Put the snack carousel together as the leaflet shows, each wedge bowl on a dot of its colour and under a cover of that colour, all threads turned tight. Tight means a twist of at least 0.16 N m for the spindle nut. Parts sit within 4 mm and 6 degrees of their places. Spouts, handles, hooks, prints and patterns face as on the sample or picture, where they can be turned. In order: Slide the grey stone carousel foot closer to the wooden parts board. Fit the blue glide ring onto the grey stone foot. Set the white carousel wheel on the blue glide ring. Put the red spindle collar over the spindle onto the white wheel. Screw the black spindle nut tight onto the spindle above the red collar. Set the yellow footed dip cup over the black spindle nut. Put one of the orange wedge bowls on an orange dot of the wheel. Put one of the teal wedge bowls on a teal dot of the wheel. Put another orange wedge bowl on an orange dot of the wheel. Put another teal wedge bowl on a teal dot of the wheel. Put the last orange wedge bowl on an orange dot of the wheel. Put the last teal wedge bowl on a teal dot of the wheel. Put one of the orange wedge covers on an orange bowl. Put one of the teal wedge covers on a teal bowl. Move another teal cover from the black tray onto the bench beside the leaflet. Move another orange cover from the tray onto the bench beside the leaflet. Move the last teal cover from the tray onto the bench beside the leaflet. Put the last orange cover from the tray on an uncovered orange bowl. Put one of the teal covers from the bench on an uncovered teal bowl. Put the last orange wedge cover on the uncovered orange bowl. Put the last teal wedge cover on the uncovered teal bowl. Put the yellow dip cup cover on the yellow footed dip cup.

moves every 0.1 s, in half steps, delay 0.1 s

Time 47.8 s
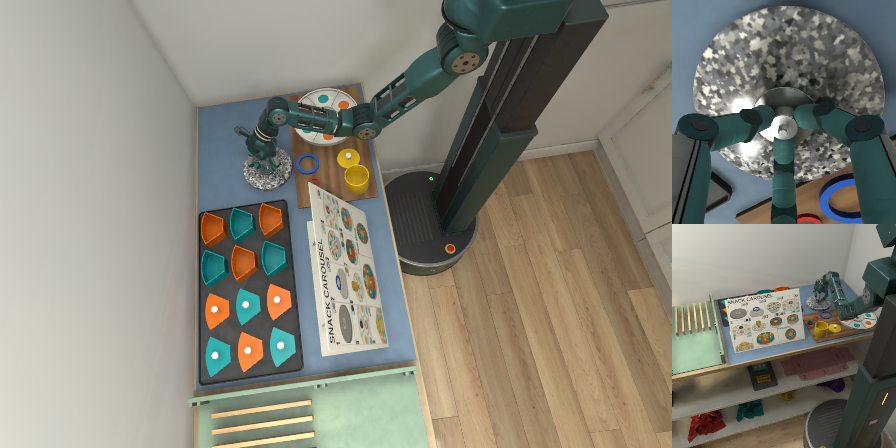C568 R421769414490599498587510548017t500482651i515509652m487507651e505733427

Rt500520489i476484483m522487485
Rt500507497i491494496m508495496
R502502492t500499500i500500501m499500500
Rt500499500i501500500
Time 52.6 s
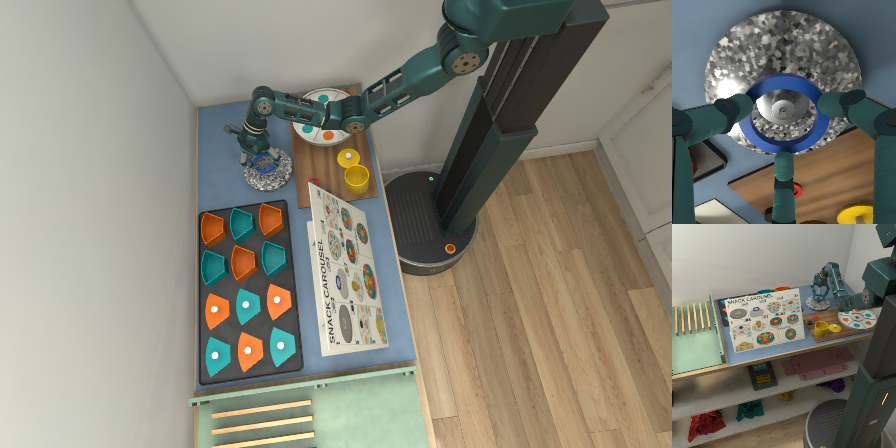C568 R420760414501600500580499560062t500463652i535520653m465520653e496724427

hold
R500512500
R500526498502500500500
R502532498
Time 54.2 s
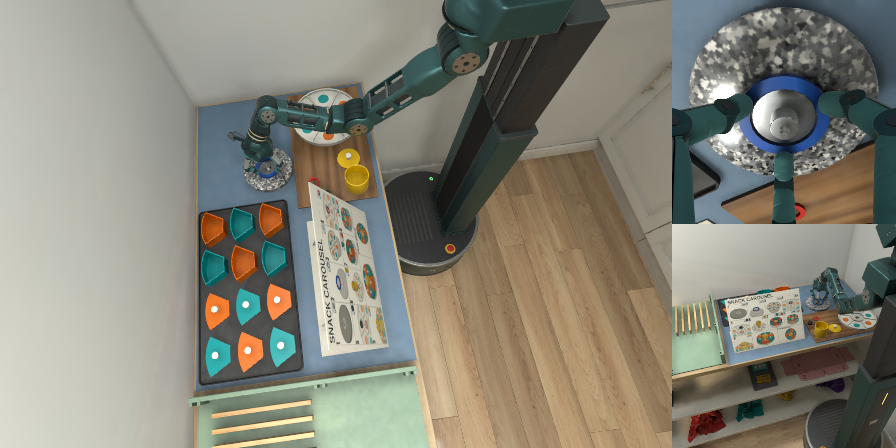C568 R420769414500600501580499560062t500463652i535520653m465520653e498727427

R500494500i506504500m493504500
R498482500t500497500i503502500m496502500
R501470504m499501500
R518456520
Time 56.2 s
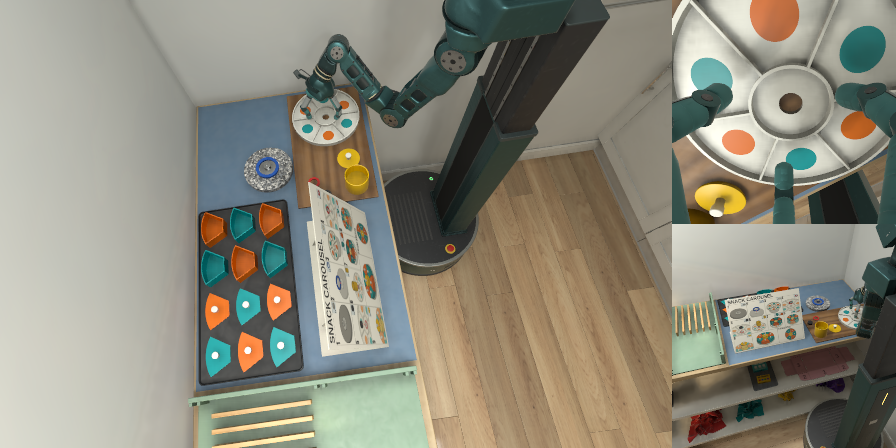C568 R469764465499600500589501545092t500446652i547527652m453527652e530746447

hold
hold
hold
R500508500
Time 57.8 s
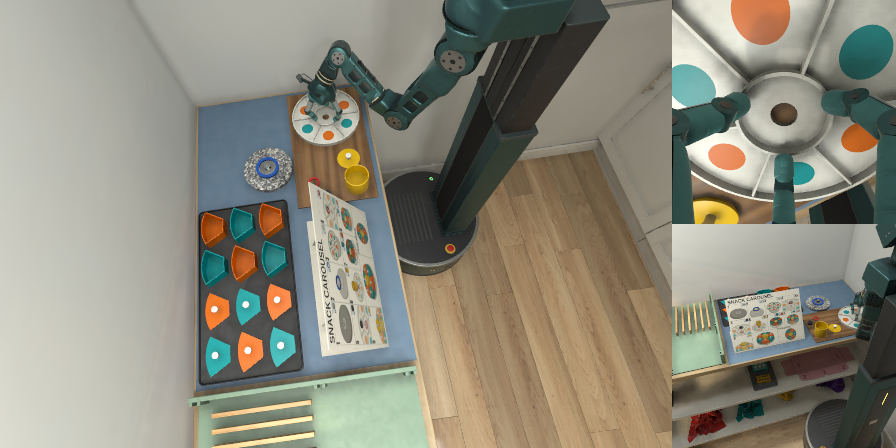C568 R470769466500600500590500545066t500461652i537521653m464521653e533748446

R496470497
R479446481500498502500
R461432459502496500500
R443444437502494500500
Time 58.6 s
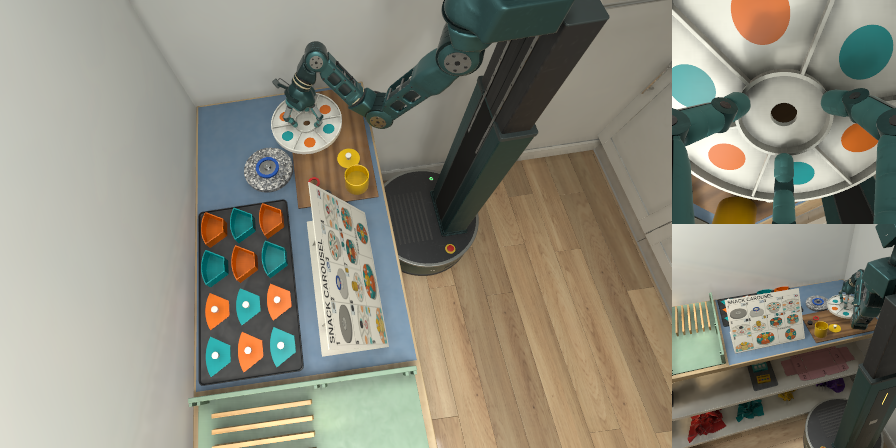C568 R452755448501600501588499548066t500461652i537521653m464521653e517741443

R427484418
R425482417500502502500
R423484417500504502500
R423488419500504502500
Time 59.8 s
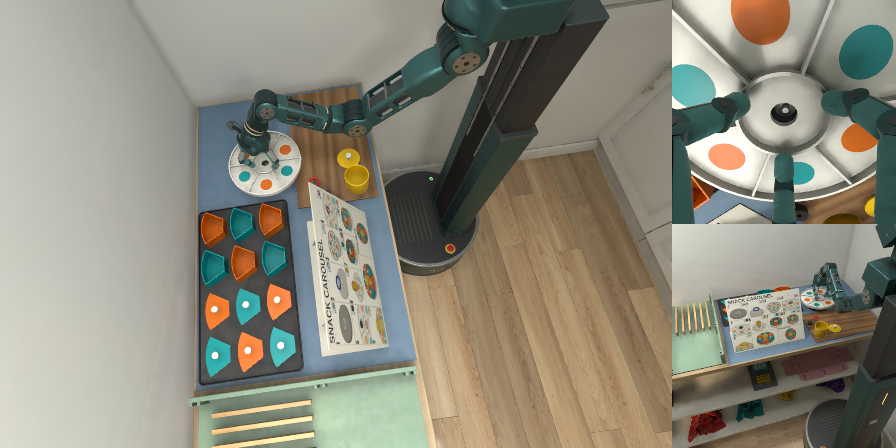C568 R420759413500600501590499544066t500461652i537521653m464521653e497726425

hold
R502506500
R502514500500502502500
R502518500
R502516500
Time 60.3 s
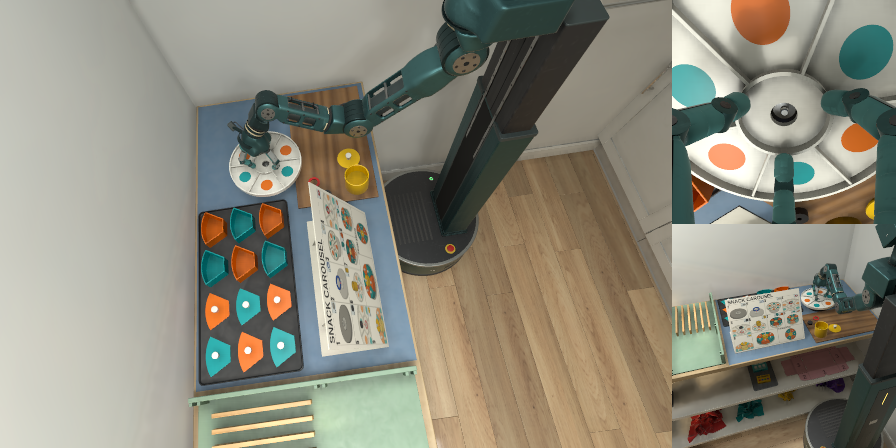C568 R420761413500600501590500543066t500461652i537521653m464521653e498727425

R502514500
R500512500
R500506500
hold
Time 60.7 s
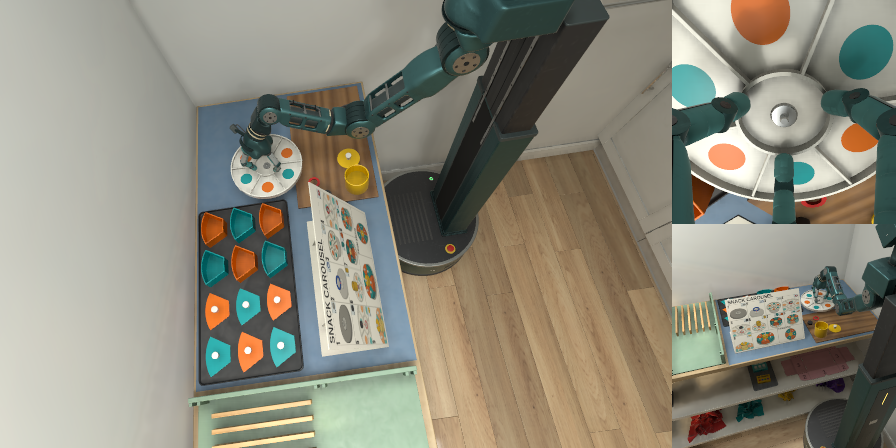C568 R420765413499600501590500543066t500461652i537521653m464521653e499728425

hold
R502502500t500521493i471483489m529483489
R502504500t500509497i484491495m516491495
Rt500495499i500500499m500500499
Rt500490500i506503500m494504500
R500500500t500488501i507504500m492504500
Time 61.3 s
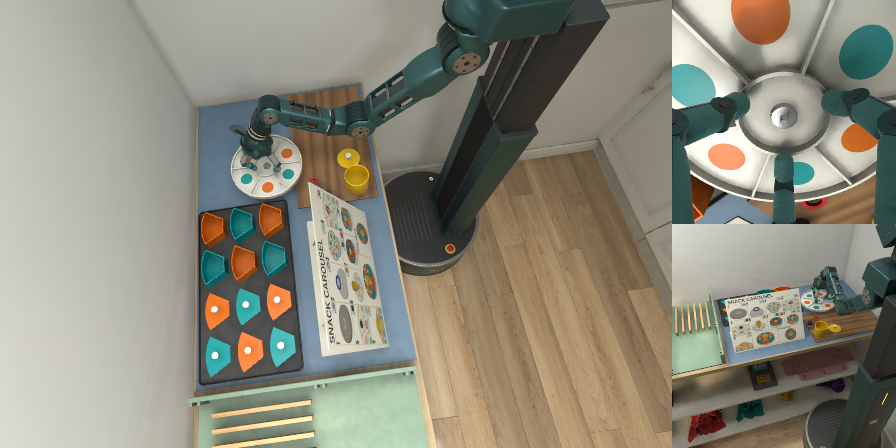C568 R421765413499600500590500543066t500460652i537521653m464521652e499728426

R500494500t500494501m492505501
R502482500i502501500m496502500
R509470496500498500500m499500500
R542468484500490500500m501499500
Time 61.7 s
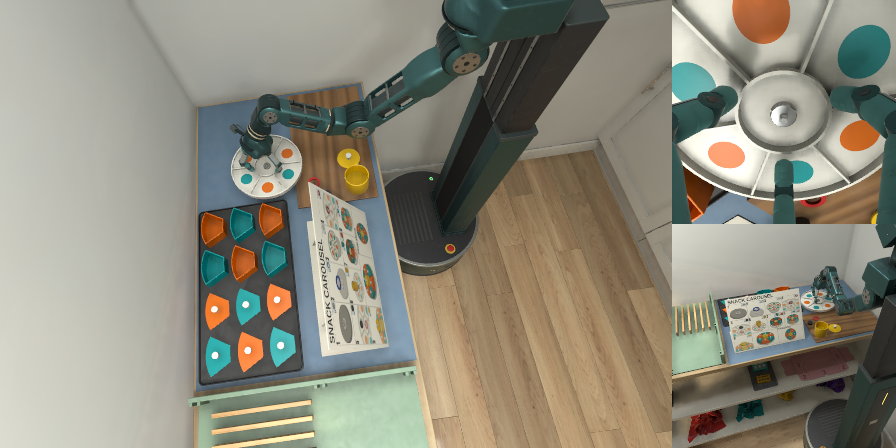C568 R421764413499600501590500543084t500450653i543525653m456525653e499728425

R577476471498482498500t500503500i498499500m502499500
R601490465500476498500t500508500i493496500m507496500
R608498463500472498500t500512500i490494500m510494500
R610508463500472498500t500512500i490494500m510494500
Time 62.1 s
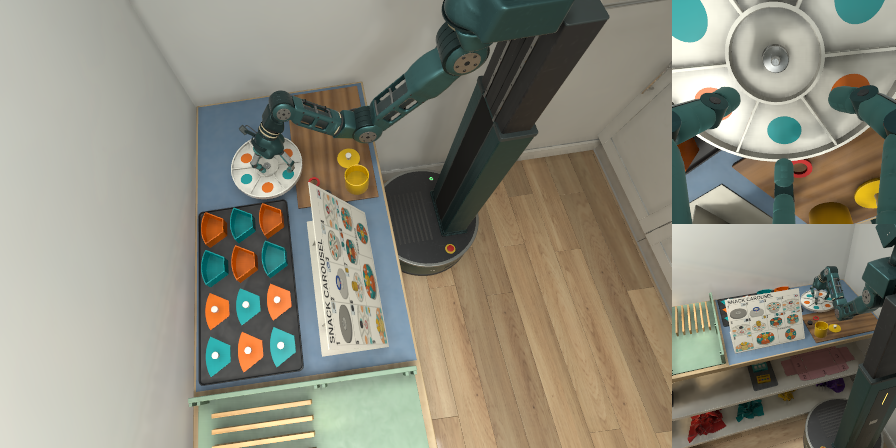C568 R434759409499600500585501553078t500454653i541524653m459524653e506734424

R606516462498472498500t500507500i490494500m510494500
R590526467498474498500t500507498i492495498m508495498
R570534478500480498500t500503500i499499500m501499500
R542536486500488498500t500503499i497498499m503498499
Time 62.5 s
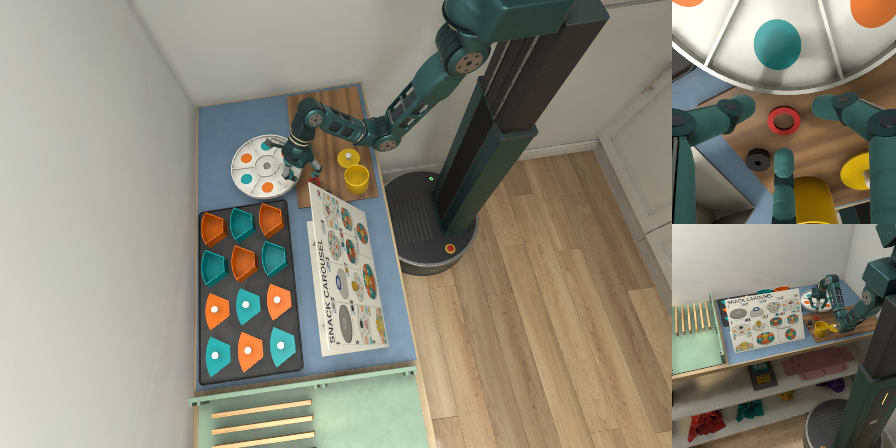C568 R455761401499600500573501568051t500466652i529516652m471517652e521743423

R517530495t500509497i487493496m512493496
R502518498t500500501i499500500m501499500
Rt500503500i497498500m503498500
Rt500496502i506504503m495503503
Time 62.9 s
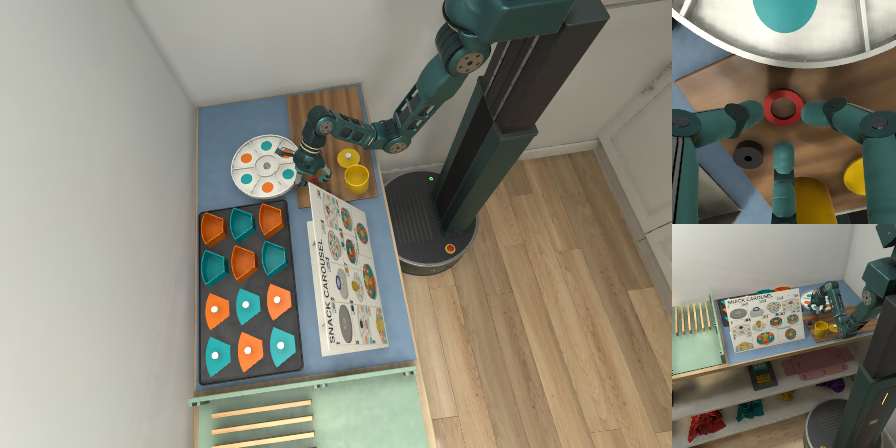C568 R461767400500600500570500572035t500472651i521512650m478513650e527746423

hold
R500500500i504502501
R500510500500498500500m498501500
R500520500498498500500t500503500i497498500m503498500
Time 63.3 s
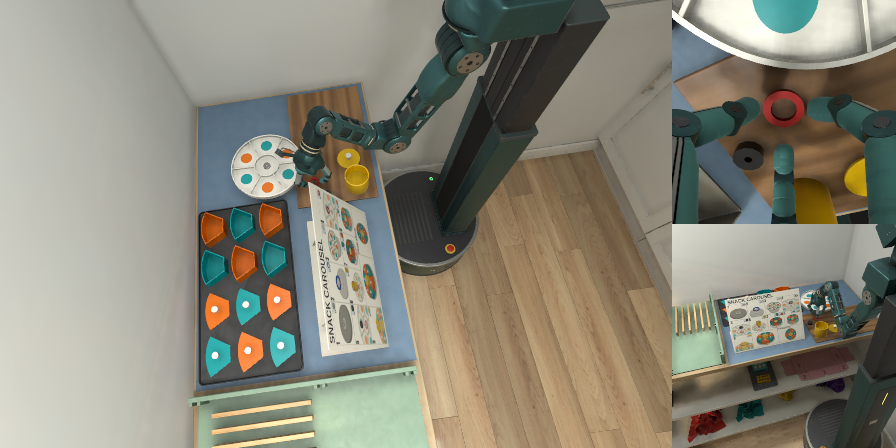C568 R461768399500600500570500572045t500469653i527515653m473515653e527746423

R500526500t500509500i491495500m508495500
R500522500t500512500i489494500m511494500
R500514500t500513500i489493500m511493500
Rt500503499i495497498m505497498
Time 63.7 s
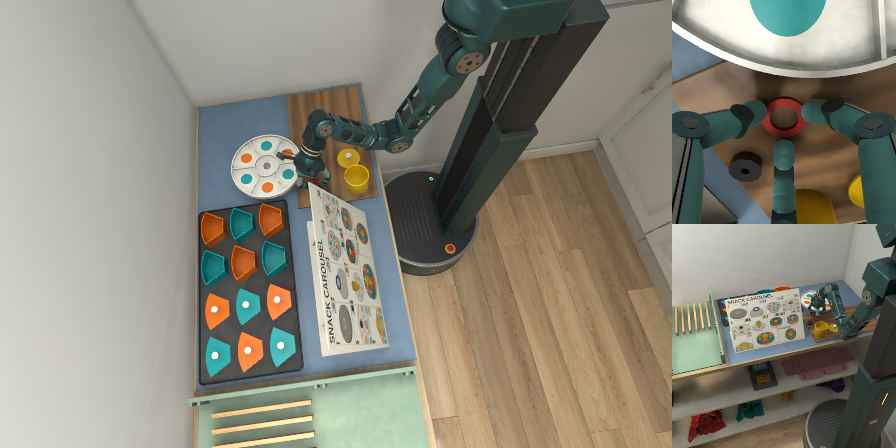C568 R461772399500600499569500572030t500477653i520512653m480512653e529747424

Rt500507497i490494495m511494495
Rt500508496i490494494m511494494
Ri489493495m511493495
Rt500510496i488493494m513493494
Rt500511495i486492493m514492493
Rt500512495i485492493
R500502500i485491492m515491492
R500492500
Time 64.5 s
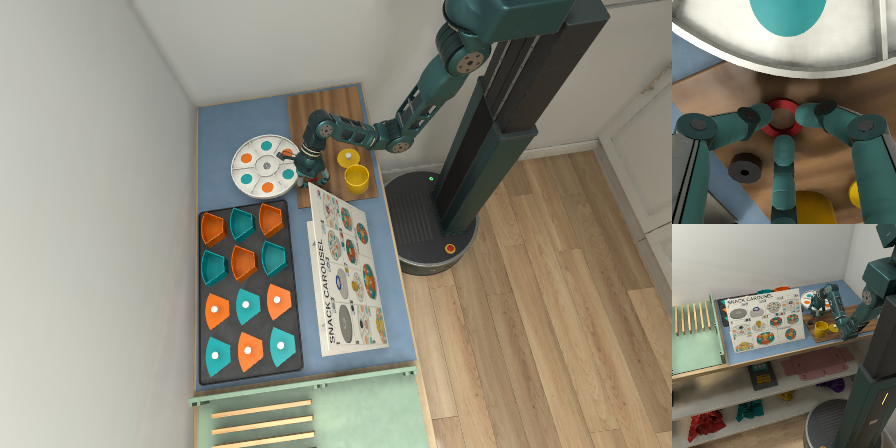C568 R461772399500600499569501572023t500480653i517510652m483510653e529747424

R498474500
R487448503t500509496i489494495m511494495
R471430510
R445440521500502500500
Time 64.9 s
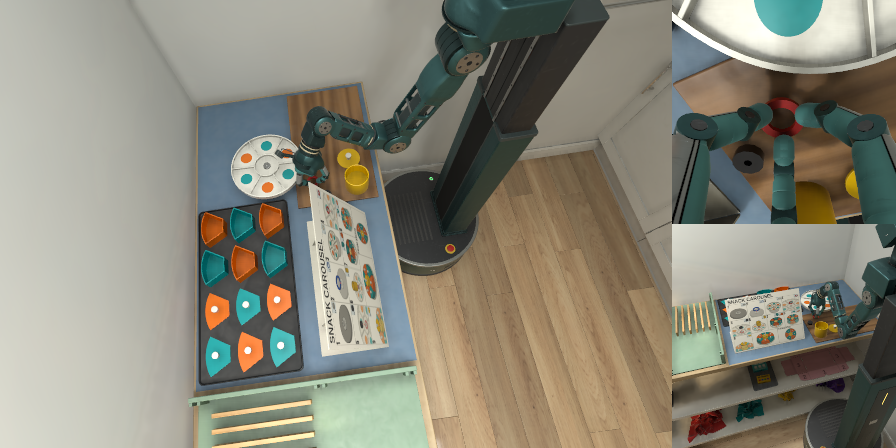C568 R460767400500600499569501573023t500480653i517510653m483510653e526746423

R421460529
R405478534500502500500
R401488535
R403496535t500510496i488493494m513493494
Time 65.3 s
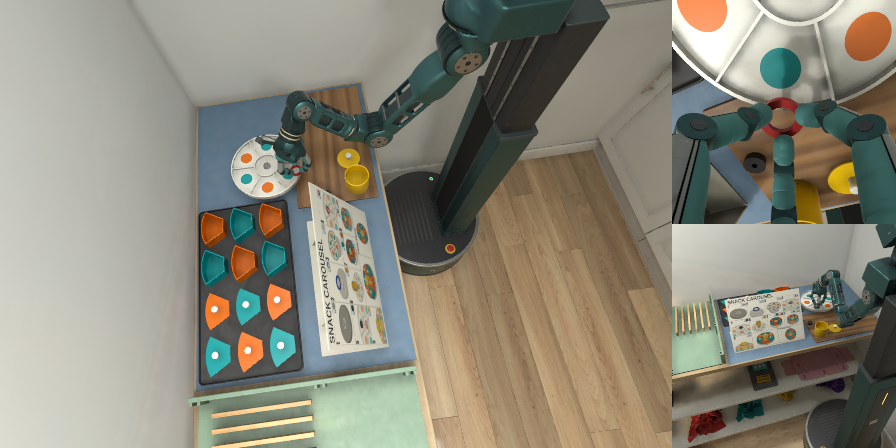C568 R445757405500600499570500572023t500480653i517510653m483510653e511738424

R407500534502500502500t500511495i486492493m514492493
R421508529t500512495i485491492m515491492
R436516524
R463522513
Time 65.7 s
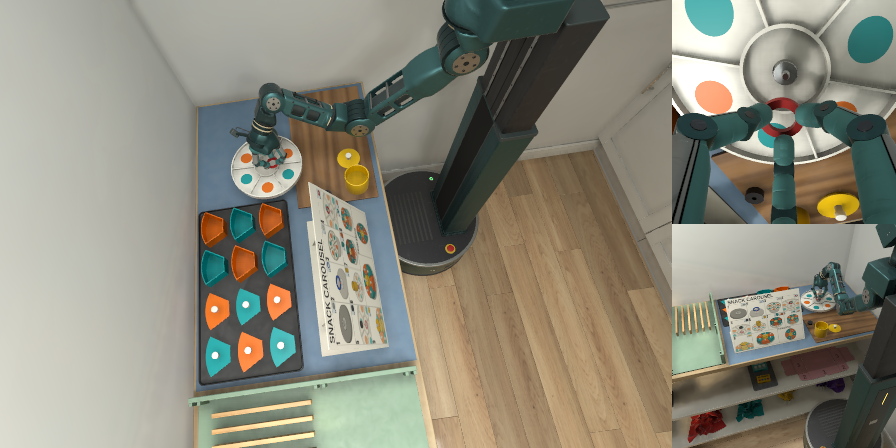C568 R426757412500600500570500572023t500480653i517510653m483510653e498727427

R482520507
R496514501t500510495i487493493m513492493
R500506500500498502500t500509497i489494495m511494495
hold
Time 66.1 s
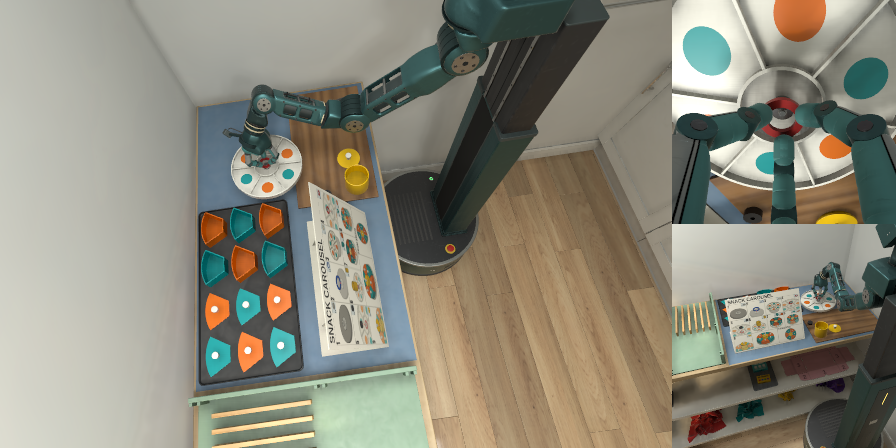C568 R421761414500600500570500571023t500480653i517510653m483510653e496724428

hold
R500506500502500500500t500509496
R500512500
R500516500502502500500
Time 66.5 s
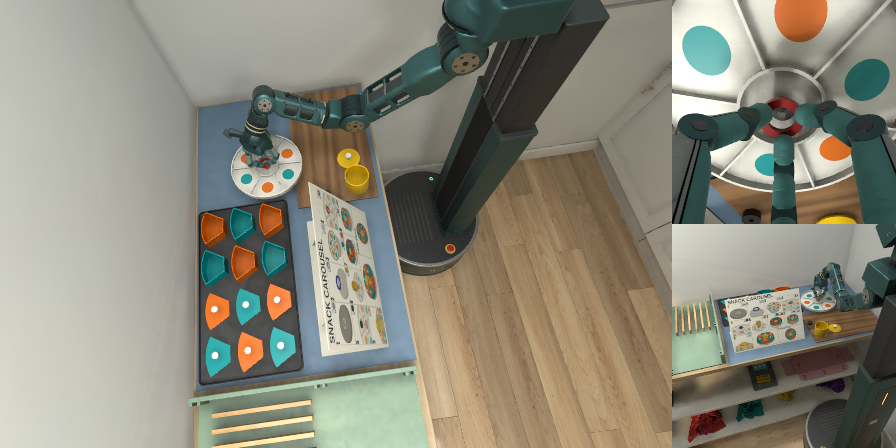C568 R421762414499600500569500572023t500480653i517510653m483510653e496725428

R500516500
R502514500
R500510500
R500506500
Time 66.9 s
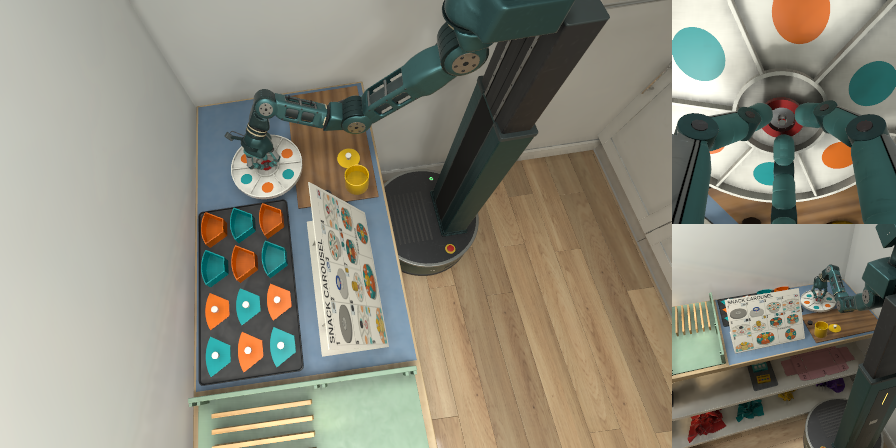C568 R421765414499600501570500572023t500480653i517510653m483510653e497726428

hold
hold
hold
Rt500507496i491495495m509495495
R500502500t500501498i498499497m502499497
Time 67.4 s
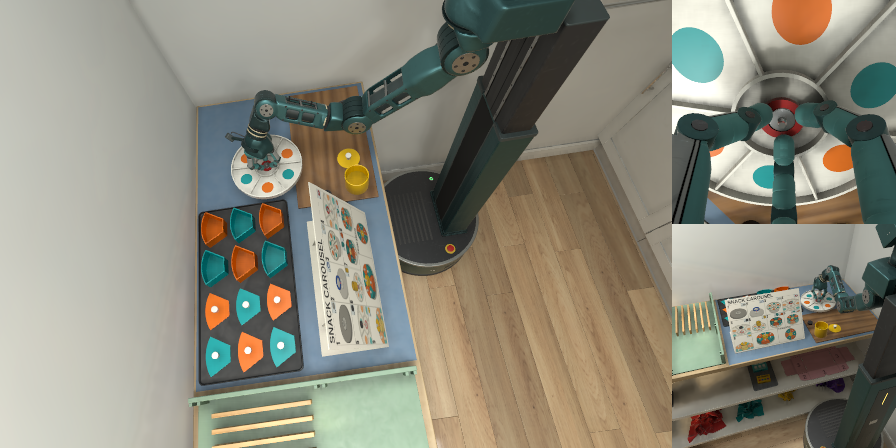C568 R421766414499600501570500572023t500480653i517510653m483510653e497726428

Rt500493499i506503499m495503499
Rt500491500i508505500m492505500
R500498500t500491501i508505501m492505501
R500492500t500496501
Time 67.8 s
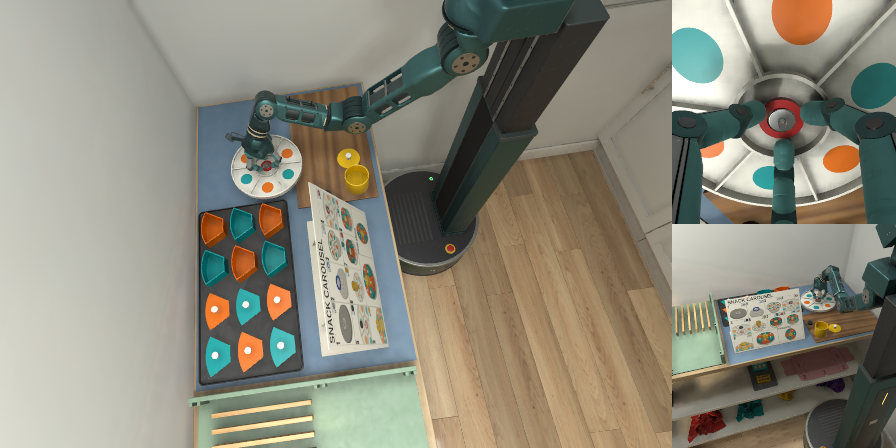C568 R421766414499600501570500572036t500473652i523513652m478513652e497726428

R500482500
R505474497
R528468485500498500500
R555468468500496500500
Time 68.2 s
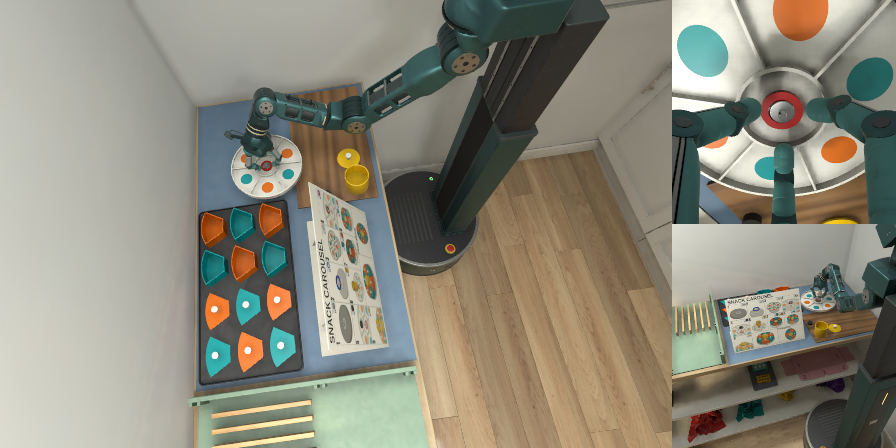C568 R421762413499600501570500572043t500470653i526515652m474515653e497725428

R580480457500496500500
R589494453500496500500t500499500
R594504452500494498500
R592504451498494498500
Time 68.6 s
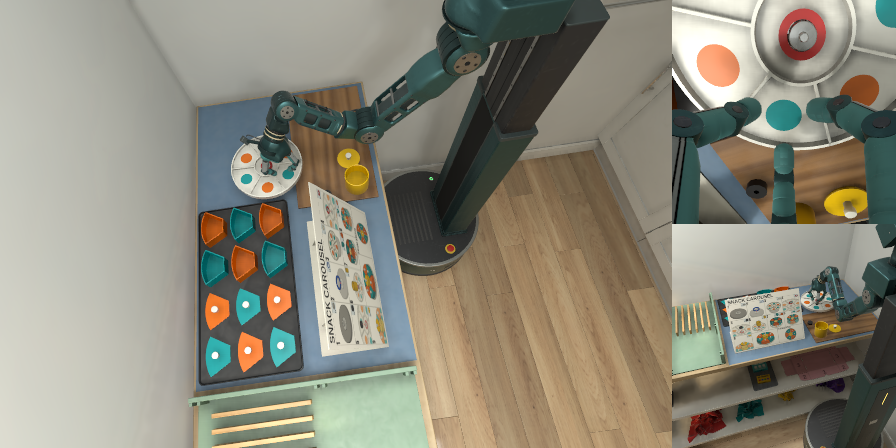C568 R438759405498600501568501574043t500470653i526515652m474515653e506734424

R592506451498492498500
R592506451498490498500
R590508451501488496500
R585512454501488496500
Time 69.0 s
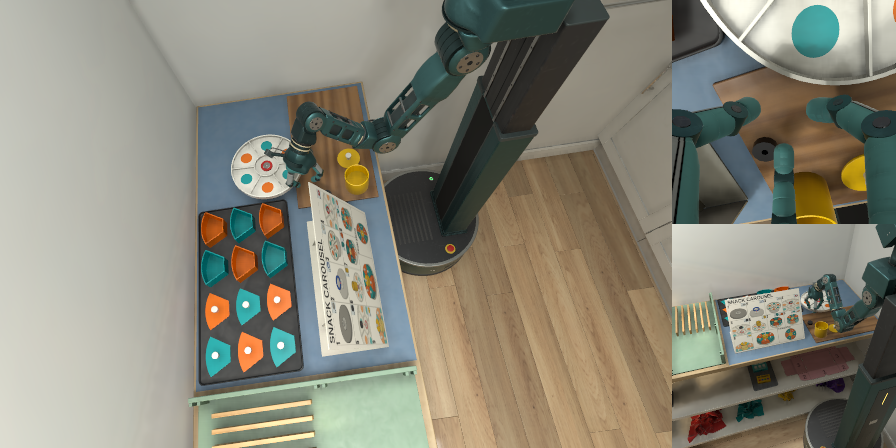C568 R457760395498600500563501578043t500469653i526515652m474515653e518742421

R571520461498490498500
R555526472498492498500
R532526484
R514522493
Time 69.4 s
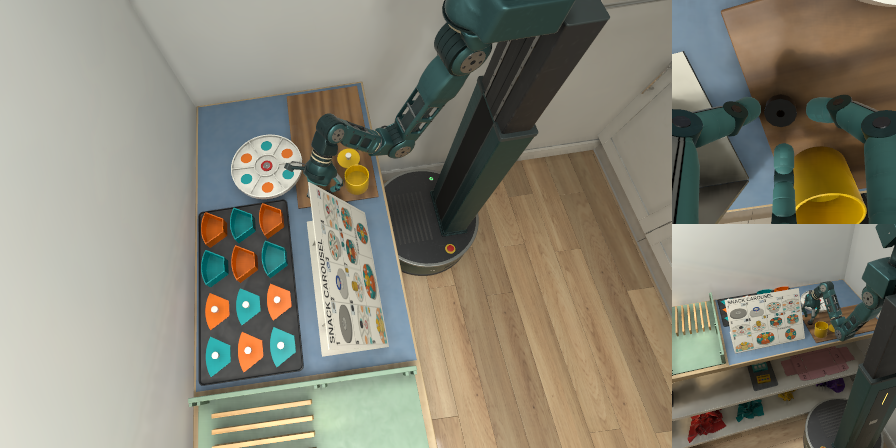C568 R471764387500600500557500582043t500469653i526515652m474515653e529747419

R504514499
hold
hold
hold
R498508500
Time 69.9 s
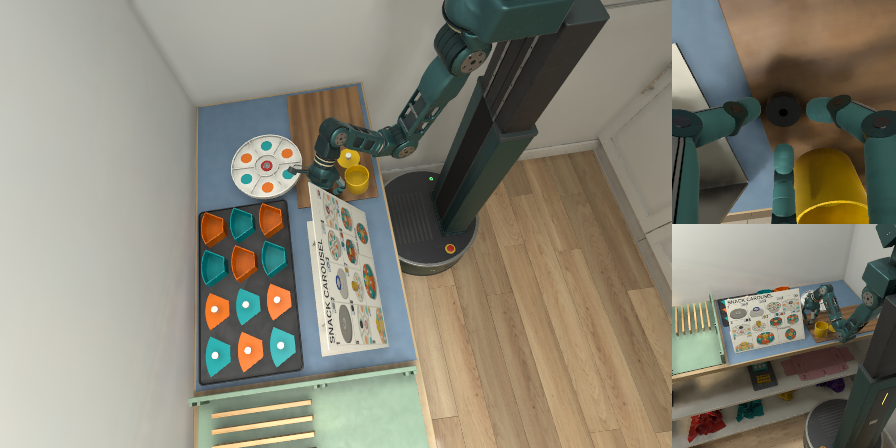C568 R472766387500600500557500582043t500469653i526515652m474515653e532748420

R500518500
R500524500
R500526500t500504500i498499500m503499500
R500522500500498502500t500509500i493496500m507496500
